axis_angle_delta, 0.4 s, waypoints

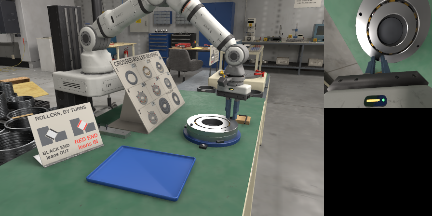R 723 45 64, -1 0 -100, -100 6 1, 16. Base. Camera 1012 -834 389, -54 78 -31, 83 56 -1

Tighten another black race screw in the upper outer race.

position: 0.0 0.1 0.0; rotation: 0.00 0.00 1.00 50.9
